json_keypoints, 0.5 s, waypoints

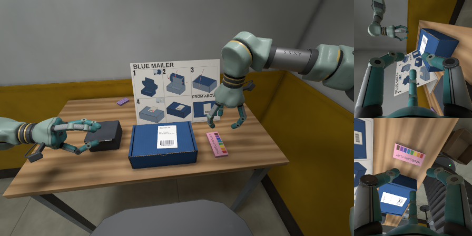R 485 -219 950, 0 -1 -100, -99 16 -1, 66, tips 0 -41 146, 36 20 147, -36 20 147. L 462 210 967, 5 -98 -17, -58 11 -81, 44, tips 0 30 147, 26 -15 146, -26 -15 146. Base. Camera 109 -9 1322, 74 -9 -67, -12 -99 0
{"right": {"points": [484.9, -217.9, 1069.9, 527.9, -225.5, 950.2, 443.0, -211.9, 949.7], "thumb": [0.0, -40.9, 146.4], "index": [35.5, 20.4, 146.7], "middle": [-35.8, 20.3, 146.7]}, "left": {"points": [456.2, 328.6, 986.9, 443.3, 214.0, 941.0, 480.1, 206.9, 992.5], "thumb": [0.0, 30.2, 146.8], "index": [25.7, -14.7, 146.3], "middle": [-25.6, -14.9, 146.5]}, "base": [0.0, 0.0, 0.000]}

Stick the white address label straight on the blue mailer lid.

{"done": true}
